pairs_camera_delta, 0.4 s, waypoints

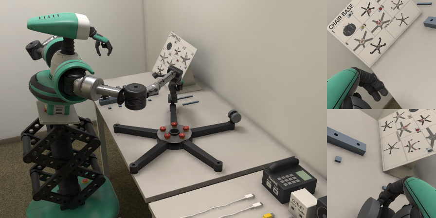R 52 -66 2019, 2 87 50, 6 -50 86, 41, tips 13 19 124, 22 71 125, 7 79 126, -10 43 56, -22 42 51. L -382 -355 2373, 3 88 47, -99 8 -9, 38, tips 15 -20 124, 24 -74 126, 6 -73 126, -10 -40 66, -22 -39 60. Base. Camera 954, -3 -89 -46

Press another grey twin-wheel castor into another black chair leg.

R: position x=+1 y=-1 z=-1 rotation rx=+0.0 ry=+0.1 rz=+0.1 grip=+26 thumb thumb_x=+1 thumb_y=-14 thumb_z=+0 index index_x=+0 index_y=+17 index_z=+0 middle middle_x=-1 middle_y=+14 middle_z=-1 ring ring_x=+0 ring_y=-1 ring_z=+4 little little_x=+0 little_y=-1 little_z=+3 | L: position x=+0 y=+0 z=+0 grip=-1 thumb thumb_x=+1 thumb_y=+1 thumb_z=+0 index index_x=+0 index_y=+0 index_z=+0 ring ring_x=+0 ring_y=+0 ring_z=+0 little little_x=+0 little_y=+0 little_z=+0 | base forward=+0 left=+0 turn_left=+0.0
